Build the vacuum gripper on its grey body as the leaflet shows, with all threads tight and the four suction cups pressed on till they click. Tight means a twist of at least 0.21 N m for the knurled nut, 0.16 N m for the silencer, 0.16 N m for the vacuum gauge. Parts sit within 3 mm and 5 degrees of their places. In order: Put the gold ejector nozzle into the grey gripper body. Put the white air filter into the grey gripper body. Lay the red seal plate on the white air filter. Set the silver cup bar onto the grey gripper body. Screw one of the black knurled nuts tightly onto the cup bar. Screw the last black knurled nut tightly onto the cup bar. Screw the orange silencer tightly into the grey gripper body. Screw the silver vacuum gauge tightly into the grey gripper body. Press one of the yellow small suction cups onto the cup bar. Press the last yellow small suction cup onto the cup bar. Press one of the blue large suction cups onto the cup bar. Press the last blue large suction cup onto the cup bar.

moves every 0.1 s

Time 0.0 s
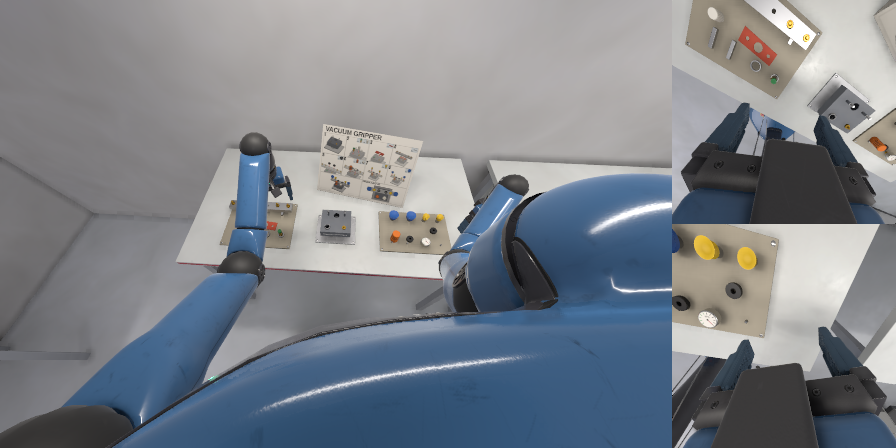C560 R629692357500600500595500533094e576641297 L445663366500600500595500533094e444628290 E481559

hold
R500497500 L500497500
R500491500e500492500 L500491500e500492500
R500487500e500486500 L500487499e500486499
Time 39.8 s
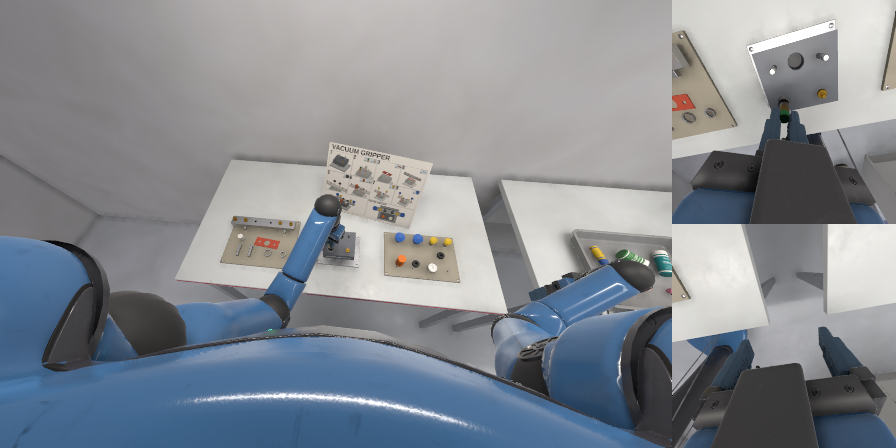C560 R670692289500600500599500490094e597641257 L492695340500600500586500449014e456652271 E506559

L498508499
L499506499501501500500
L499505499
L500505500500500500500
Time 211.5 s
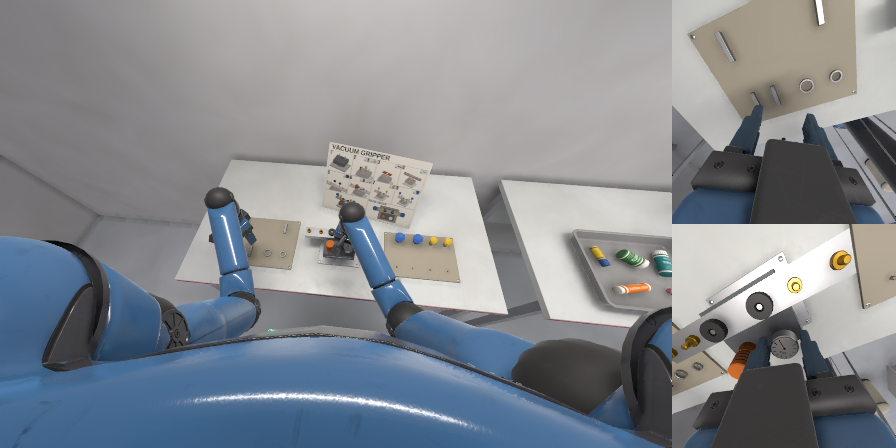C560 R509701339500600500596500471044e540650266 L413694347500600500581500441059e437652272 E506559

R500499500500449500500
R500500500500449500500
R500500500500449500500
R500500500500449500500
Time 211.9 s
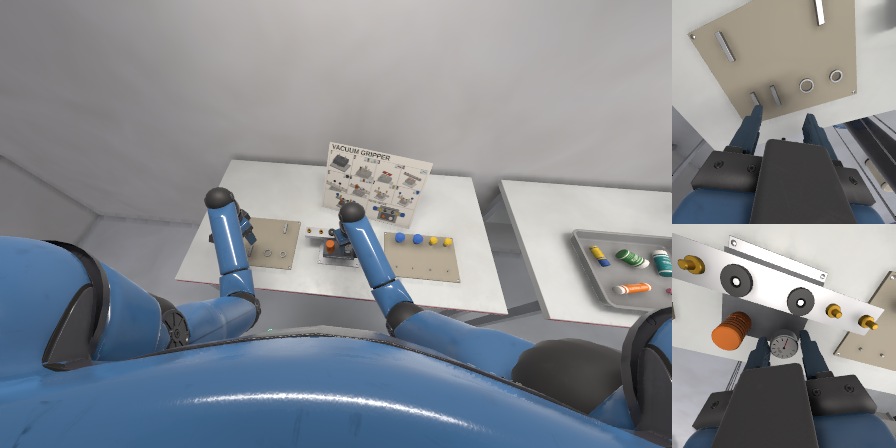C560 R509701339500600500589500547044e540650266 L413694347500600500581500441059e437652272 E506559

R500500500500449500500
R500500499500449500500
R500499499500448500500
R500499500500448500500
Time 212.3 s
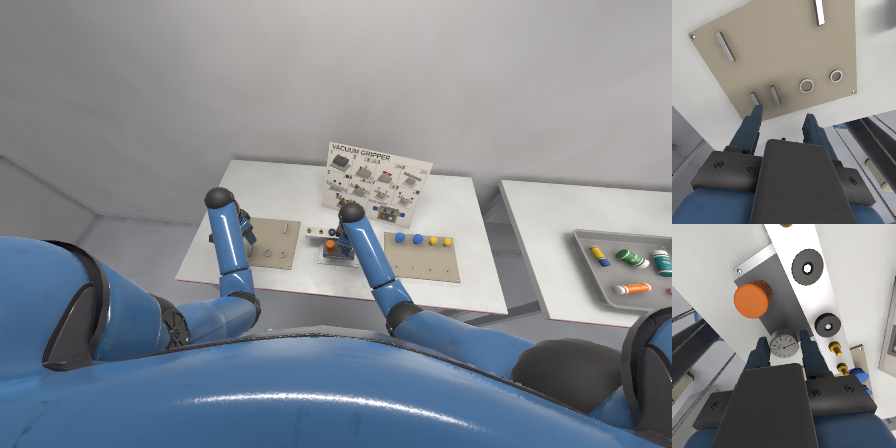C560 R509701339500600500530500595044e540650266 L413694347500600500581500441059e437652272 E506559

R500500500500449500500
R500500500500449500500
R500500500500449500500
R500499500500449500500
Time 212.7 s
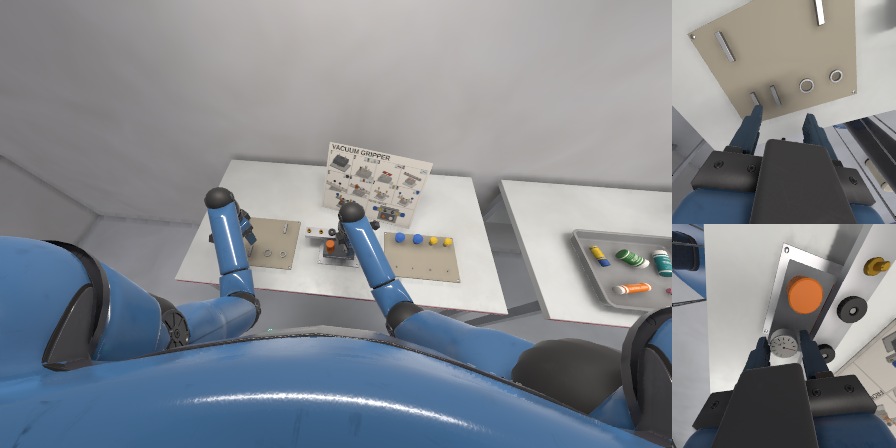C560 R509701339500600500454500589044e540650266 L413694347500600500581500441059e437652272 E506559

R500499499500449500500
R500500499500448501500
R500500500500448501500
R501500500501449500500
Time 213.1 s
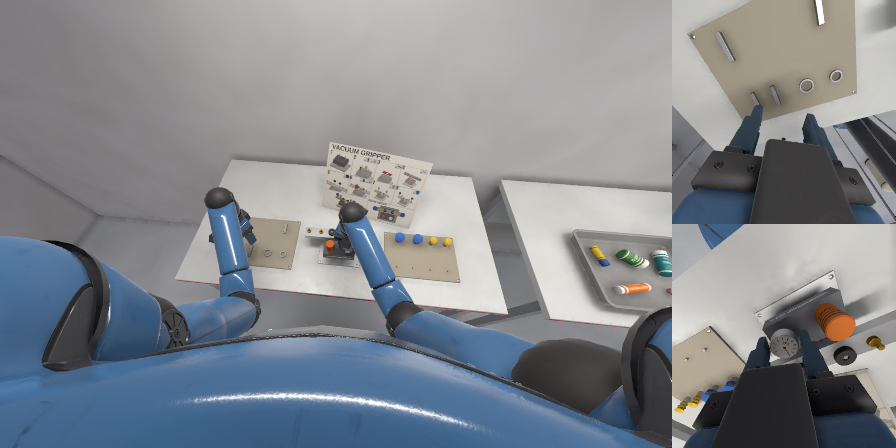C560 R509701339500600500405500530044e540650266 L413694347500600500581500441059e437652272 E506559

R500499500501449500500
R500499500500460500500
R500499500500481500500
hold
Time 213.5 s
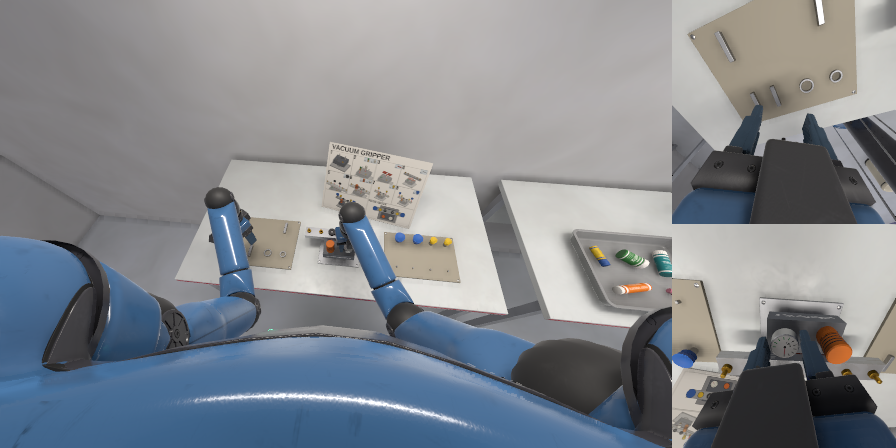C560 R509701339500600500401500485044e540650265 L413694347500600500581500441059e437652272 E506559

R500500500500500500500
R500500500
R500500500500500500460
R500500499500500500460
R500500499500500500460
R500500500500500500461
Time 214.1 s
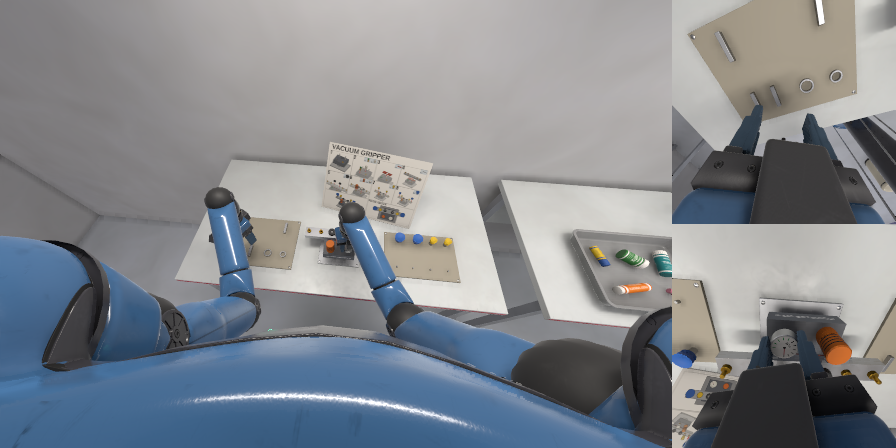C560 R509701339500600500401500485037e540650265 L413694347500600500581500441059e438652272 E506559

hold
hold
R500500500500513500500
R500500500500535500500
R500500500500550500500
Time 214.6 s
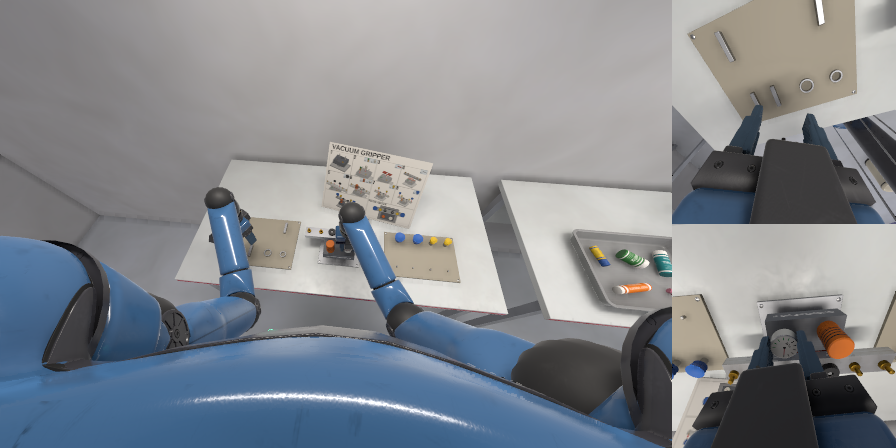C560 R509701339500600500400500509036e540650265 L413694347500600500581500441059e437652272 E506559

R501500500500554500500
R501500500500555500500
R501500500500556500500
R501500500500555500500
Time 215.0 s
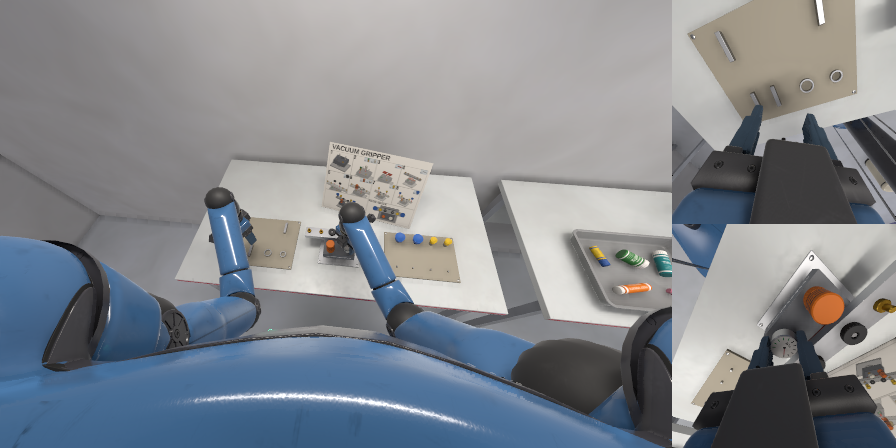C560 R509701339500600500440500580036e541650265 L413694347500600500581500441059e438652272 E506559

R501500500500555500500
R501500500500555500500
R501500500500555500500
R501500500500555500500
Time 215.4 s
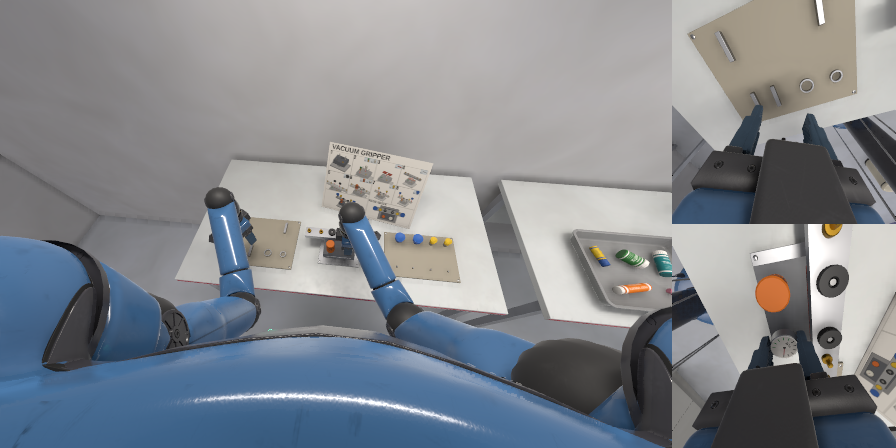C560 R509701339500600500519500598036e541650265 L413694347500600500581500441059e438652272 E506559

R501500500500555500500
R501500500500555500500
R501500500500556500500
R501500500500556500500
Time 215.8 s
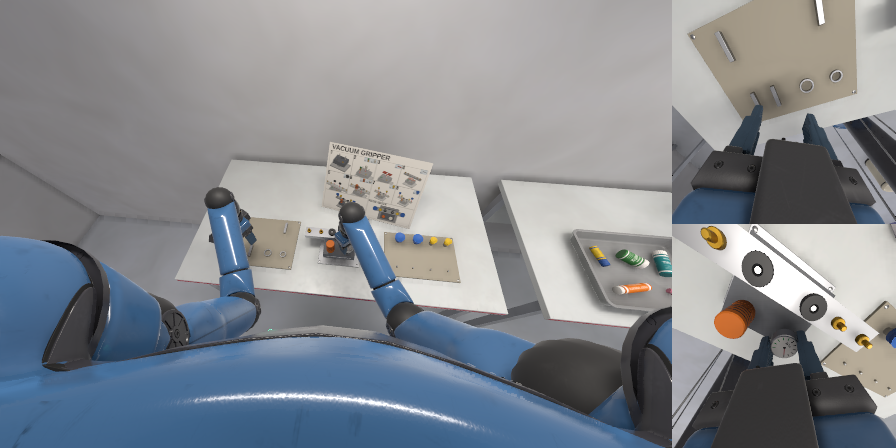C560 R509701339500600500586500551036e541650265 L413694347500600500581500441059e438652272 E506559

R501500500500555500500
R501500500500555500500
R501500500500555500500
R501500500500555500500
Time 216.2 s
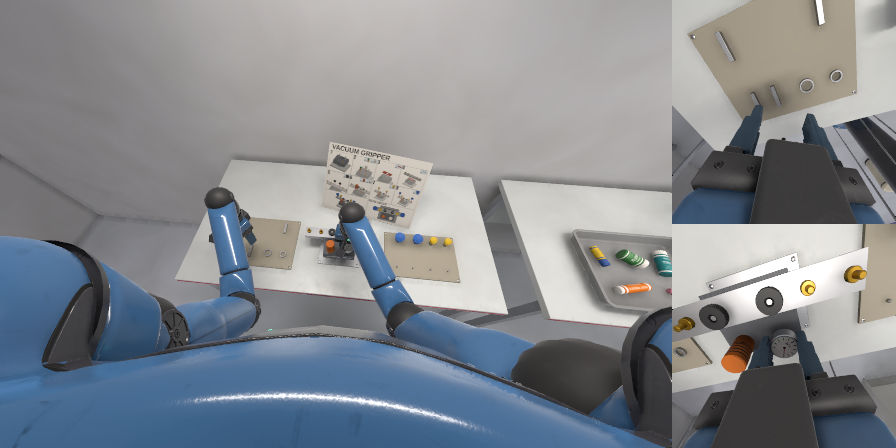C560 R509701339500600500596500471036e541650265 L413694347500600500581500441059e438652272 E506559

R500500500500555500500
R500500500500555500500
R500500500500555500500
R500500500500555500500
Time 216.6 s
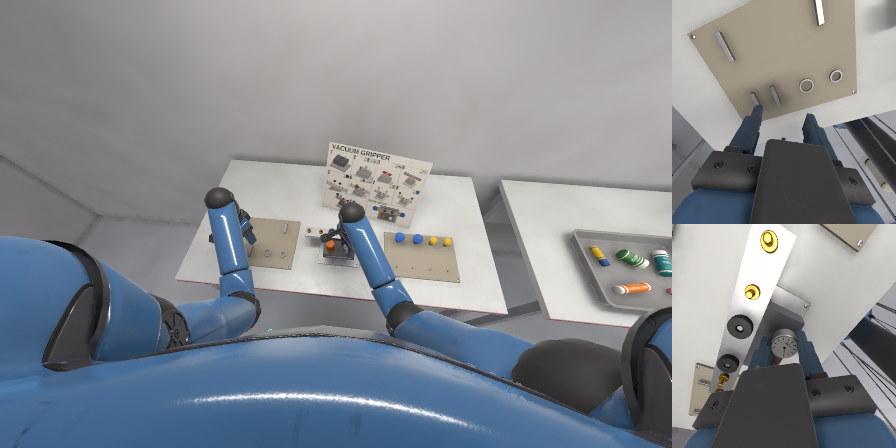C560 R509701339500600500542500409036e540650266 L413694347500600500581500441059e437652272 E506559

R500500500500555500500
R500500500500555500500
R500500500500555500500
R500500500500555500500
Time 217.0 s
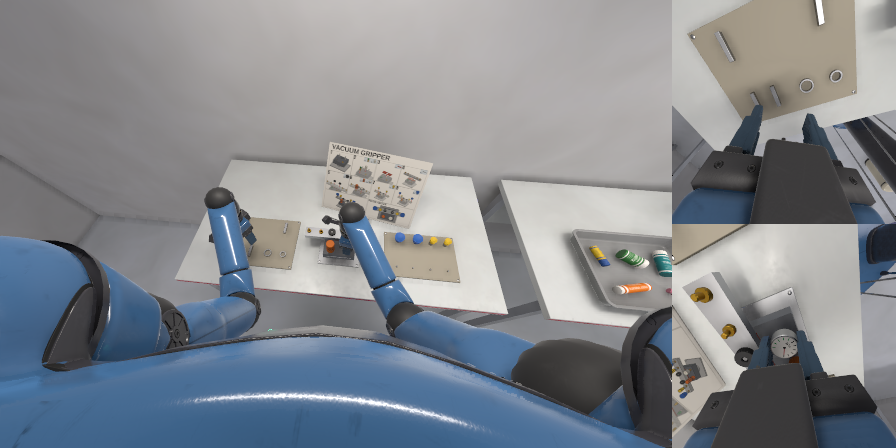C560 R509701339500600500471500404036e540650265 L413694347500600500581500441059e437652272 E506559

R500500500500555500500
R500500500500543500500
R500500500500521500500
hold
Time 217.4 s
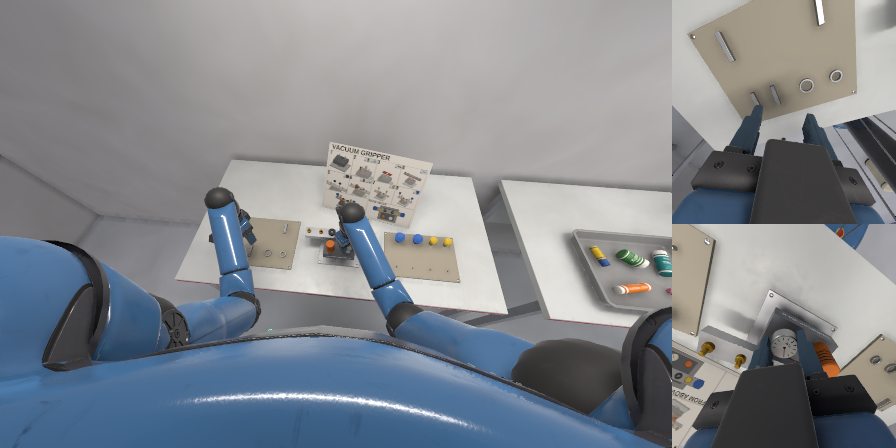C560 R509701339500600500416500446036e540650265 L413694347500600500581500441059e437652272 E506559

hold
R500500500500500500510
R500500500500500500508
hold
hold
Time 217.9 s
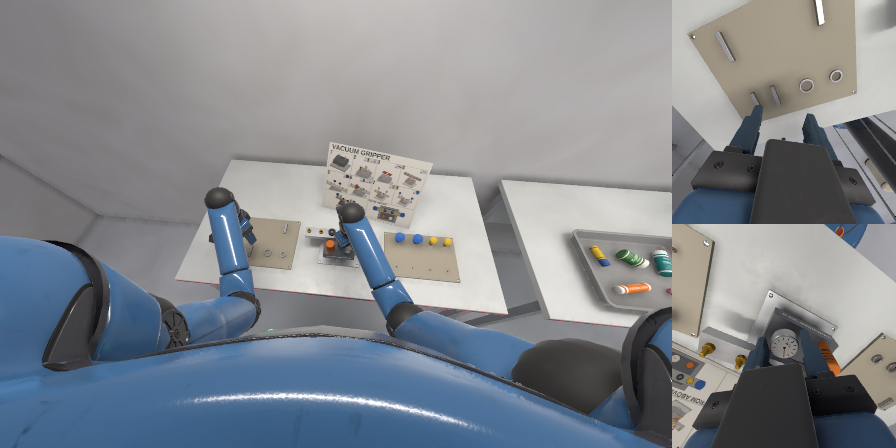C560 R509701339500600500416500446045e540650265 L413694347500600500581500441059e437652272 E506559

R500499500500496500500
R500499500500478500500
R500500500500459500500
R500500499500450500500
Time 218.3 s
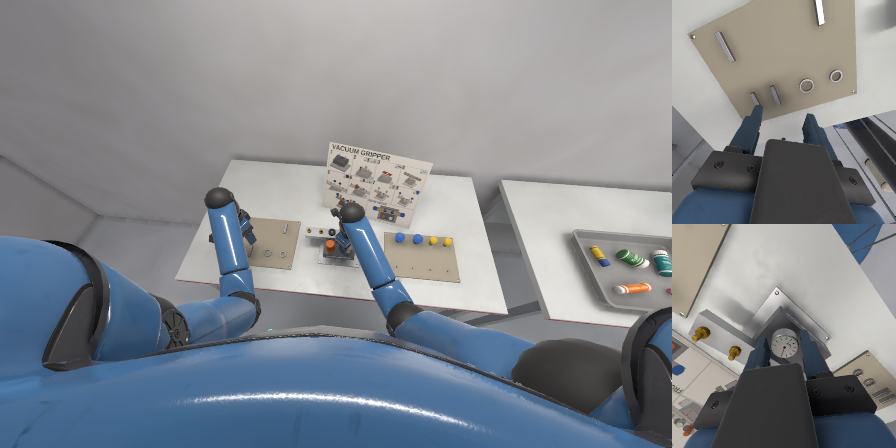C560 R509701339500600500437500422044e540650265 L413694347500600500581500441059e437652272 E506559

R500500500500449500500
R501500500500449500500
R501499500500448500500
R500499499500449500500
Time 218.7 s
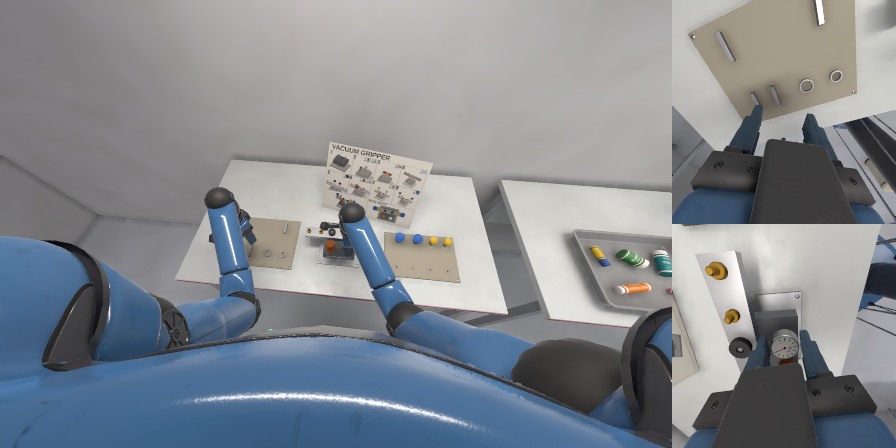C560 R509701339500600500511500401044e540650265 L413694347500600500581500441059e437652272 E506559

R500500500500449500500
R500500500500448500500
R500500500500449500500
R500500500500449500500
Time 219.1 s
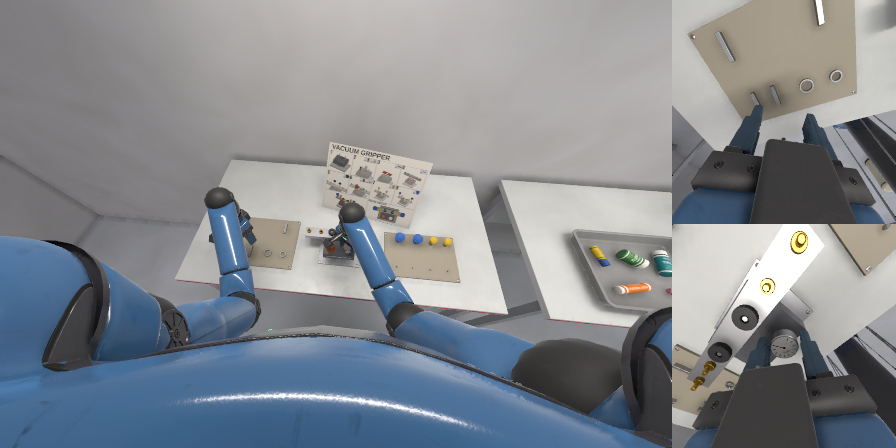C560 R509701339500600500577500437044e540650265 L413694347500600500581500441059e437652272 E506559

R500500500500448500500
R500499500500449500500
R500499499500449500500
R500500499500449500500
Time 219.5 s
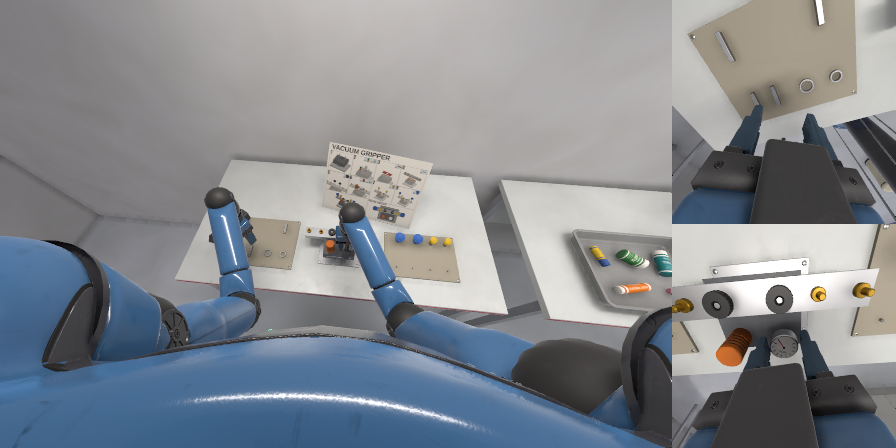C560 R509701339500600500600500500044e540650265 L413694347500600500581500441059e437652272 E506559

R500500500500448500500
R500500500500449500500
R500499500500449500500
R500500500500448500500
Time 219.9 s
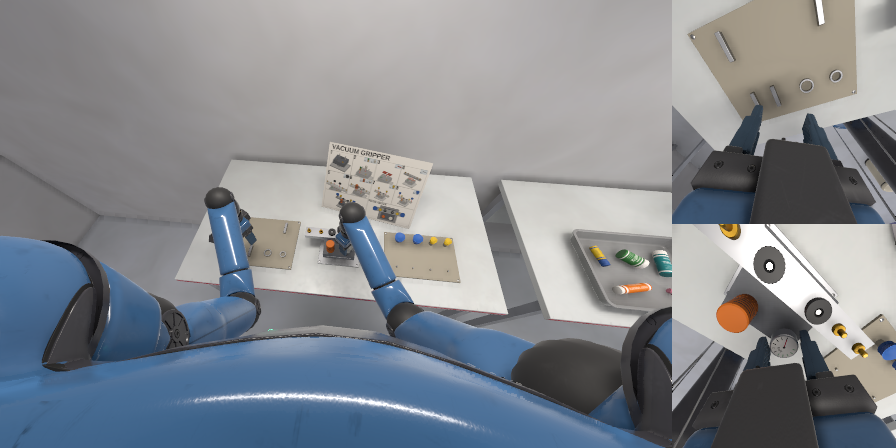C560 R509701339500600500571500570044e541650265 L413694347500600500581500441059e437652272 E506559

R500500500500448500500
R500500500500449500500
R500499500501449500500
R500499500501449500500
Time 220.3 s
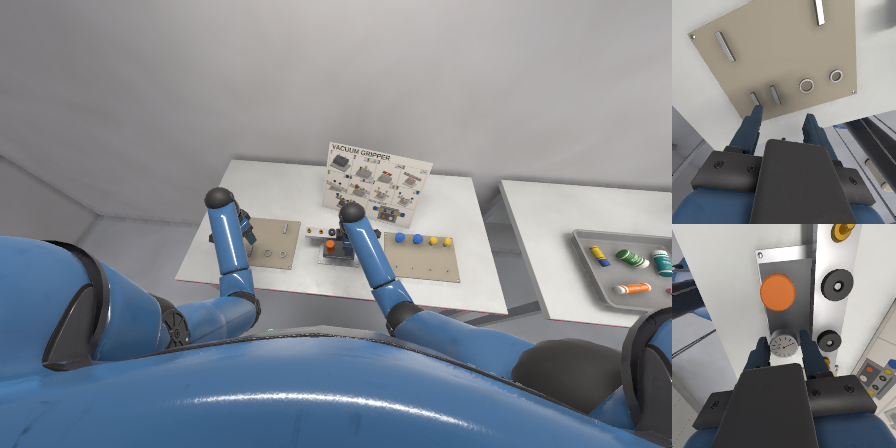C560 R509701339500600500491500600044e540650265 L413694347500600500581500441059e437652272 E506559

R500500499500449500500
R500500499500449500500
R500500500500449500500
R500500500500449500500
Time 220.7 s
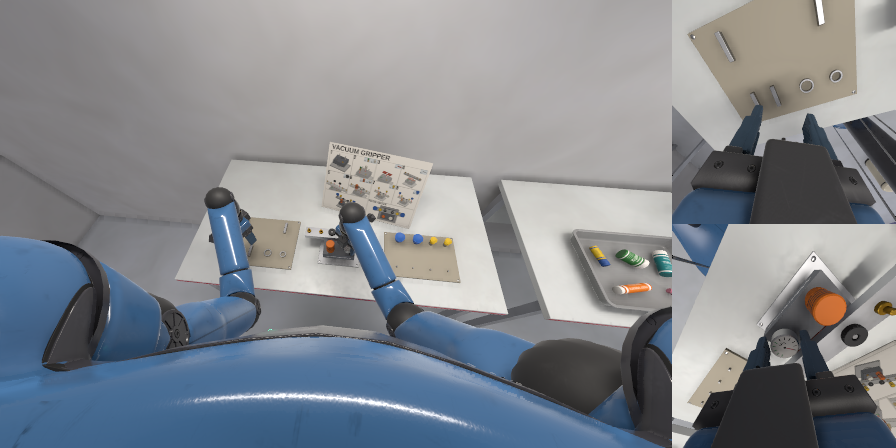C560 R509701339500600500423500564044e540650265 L413694347500600500581500441059e437652272 E506559

R500499500500449500500
R500499500500448500500
R500500500501452500500
R500500500501470500500
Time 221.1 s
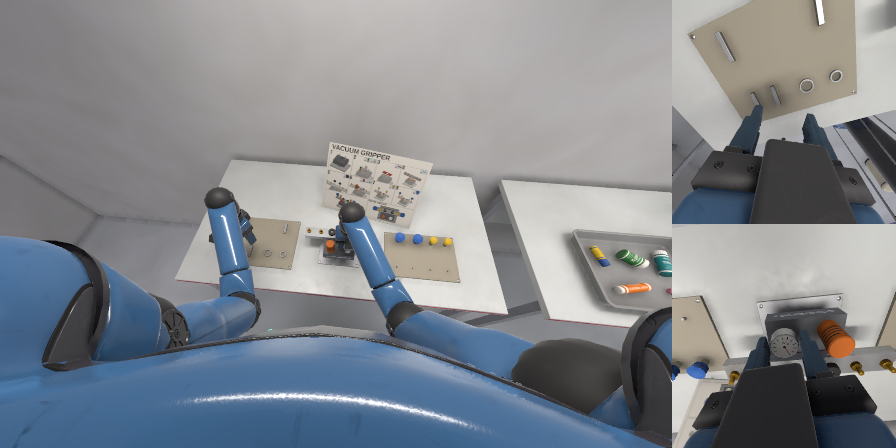C560 R509701339500600500400500493044e540650265 L413694347500600500581500441059e437652272 E506559

hold
hold
hold
R500500500500500500460
R500500499500500500460
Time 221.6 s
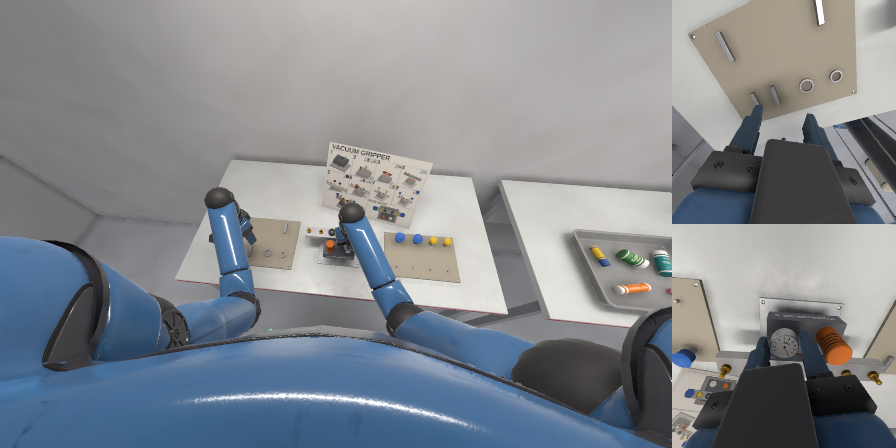C560 R509701339500600500401500484044e540650265 L413694347500600500581500441059e437652272 E506559

R500500499500500500460
R500500500500500500461
hold
hold
R500500500500512500500
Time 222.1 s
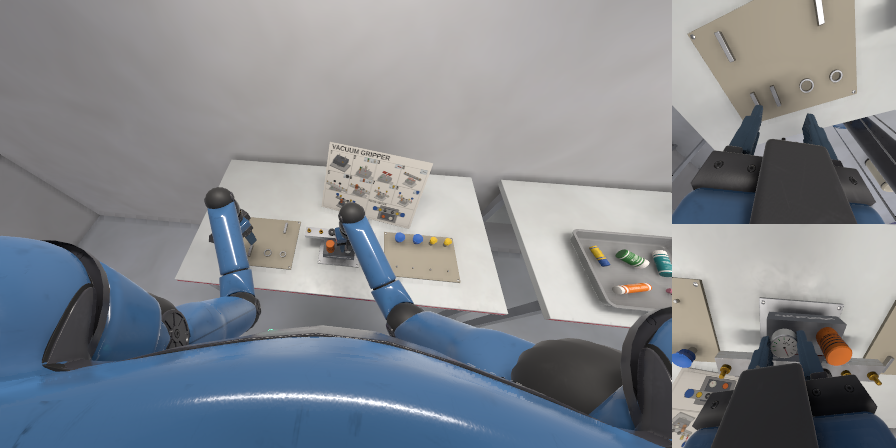C560 R509701339500600500401500484036e540650265 L413694347500600500581500441059e437652272 E506559

R500500500500533500500
R500500500500547500500
R501500500500550500500
R500500500500551500500
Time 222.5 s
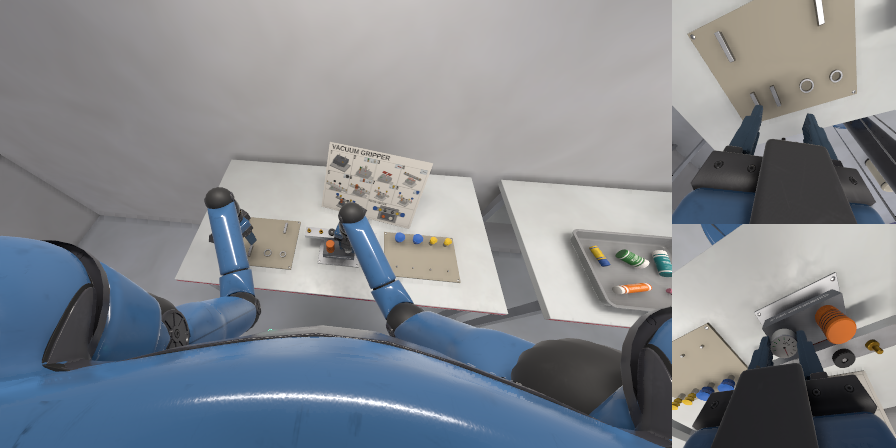C560 R509701339500600500410500544036e540650265 L413694347500600500581500441059e437652272 E506559

R500500500500552500500
R500500500500551500500
R500500500500551500500
R500500500500551500500
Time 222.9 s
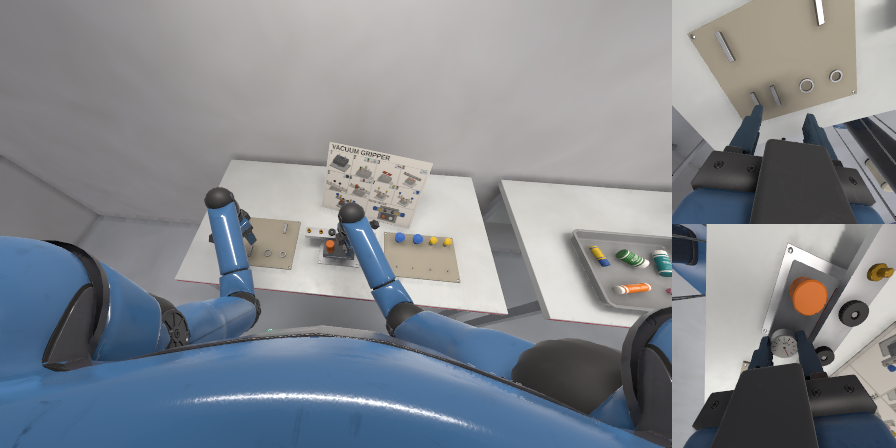C560 R509701339500600500467500595036e540650265 L413694347500600500581500441059e437652272 E506559

R500500500500552500500
R501500500500552500500
R501500500500551500500
R500500500500551500500
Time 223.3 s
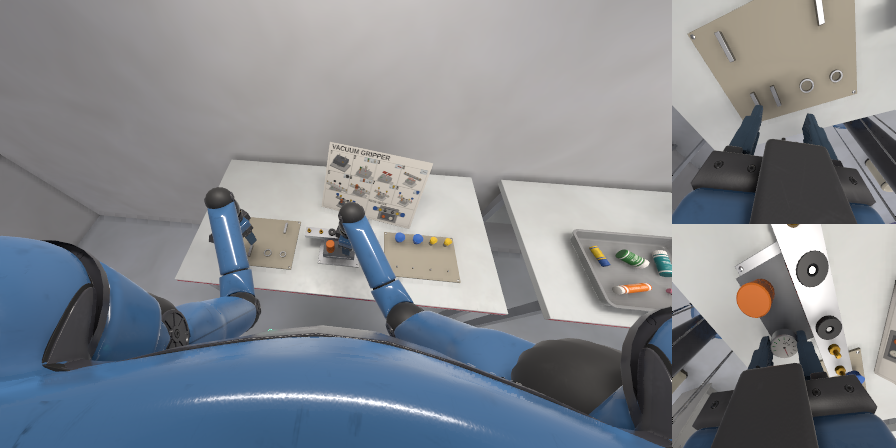C560 R509701339500600500543500590036e540650266 L413694347500600500581500441059e438652272 E506559

R500500500500552500500
R500500500500552500500
R500500500500551500500
R500500500500551500500
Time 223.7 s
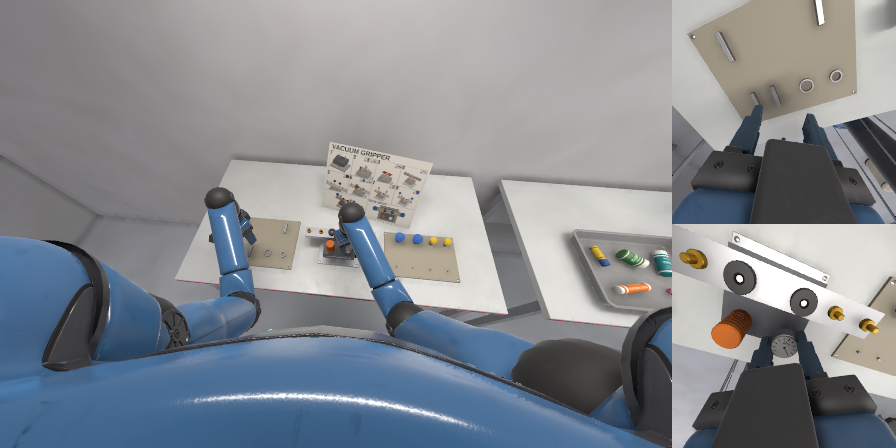C560 R509701339500600500594500533036e540650266 L413694347500600500581500441059e437652272 E506559

R501500500500551500500
R501500500500551500500
R501500500500552500500
R500500500500552500500
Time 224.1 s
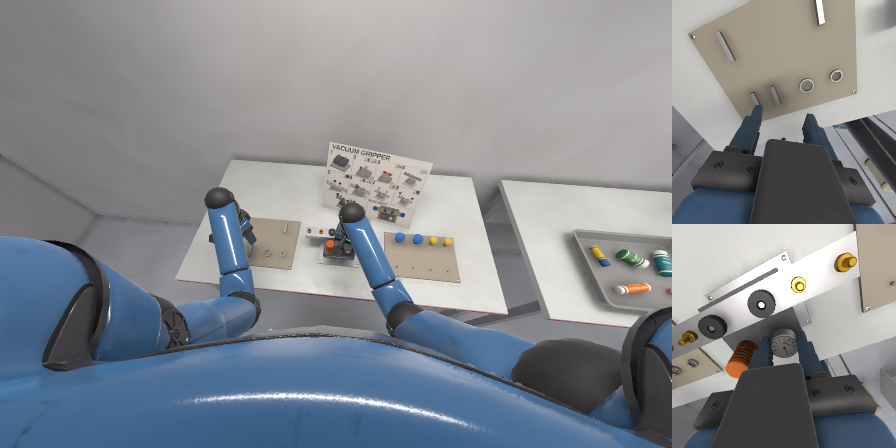C560 R509701339500600500590500457036e541650266 L413694347500600500581500441059e438652272 E506559

R500500500500552500500
R500500500500552500500
R501500500500551500500
R501500500500551500500
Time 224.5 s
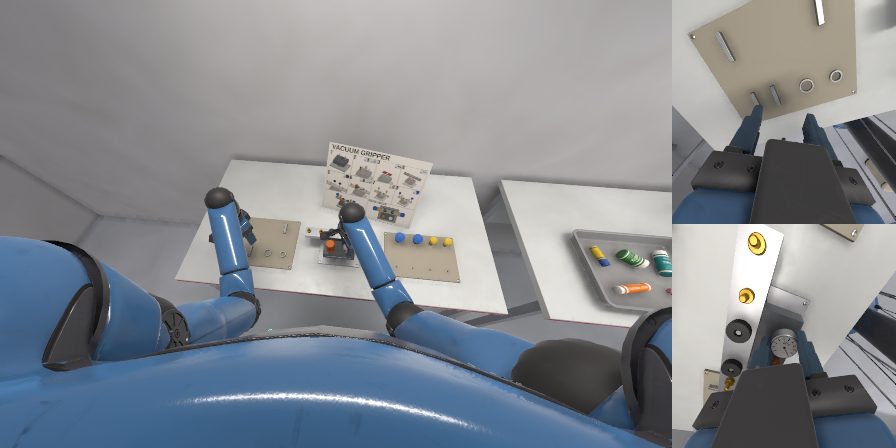C560 R509701339500600500534500406036e540650265 L413694347500600500581500441059e437652272 E506559

R501500500500551499500
R501500500500552500500
R500500500500552500500
R500500500500551500500
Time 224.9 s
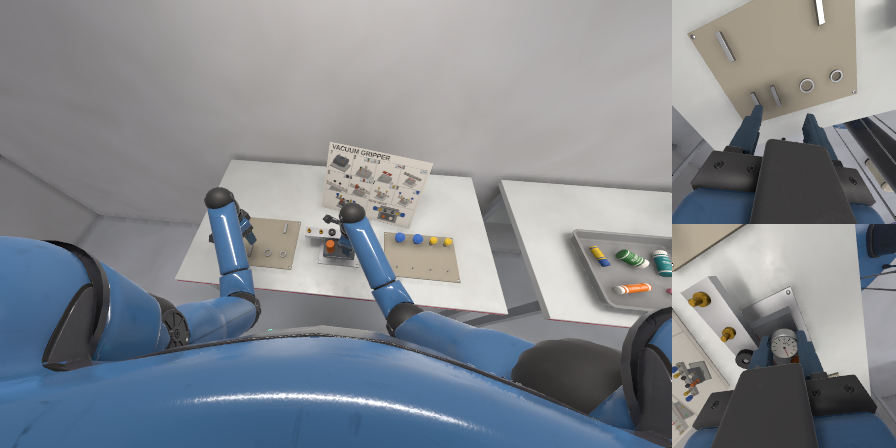C560 R509702339500600500457500410036e541650265 L413694347500600500581500441059e438652272 E506559

R500500500500551500500
R501500500500540500500
R501500500500519500500
hold
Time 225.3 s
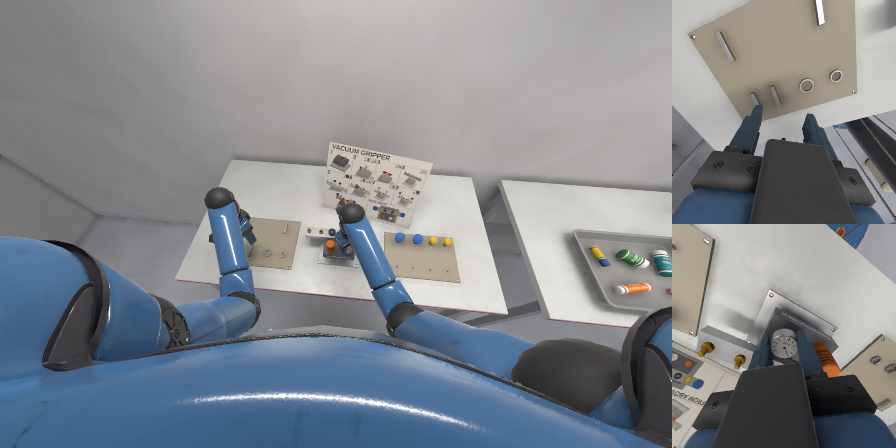C560 R509702339500600500416500445036e541650265 L413694347500600500581500441059e438652272 E506559

hold
R500500500500500500510
R500500500500500500508
hold
hold
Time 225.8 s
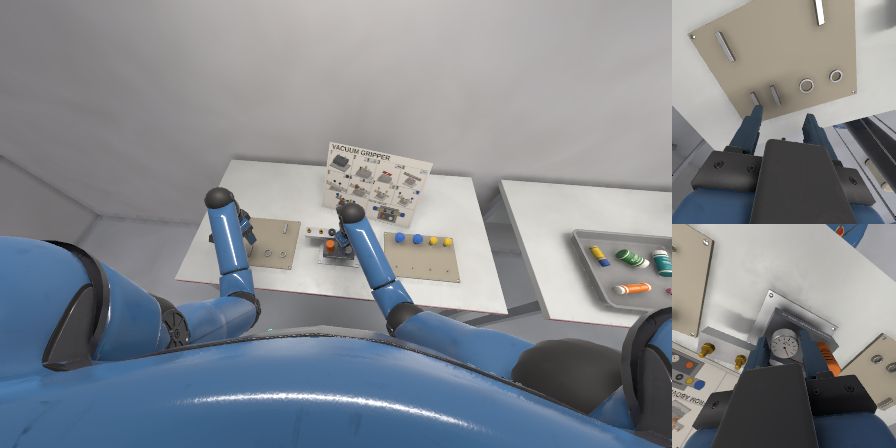C560 R509702339500600500416500446046e540650265 L413694347500600500581500441059e437652272 E506559

hold
hold
R500499500500496500500
R500499499500477500500
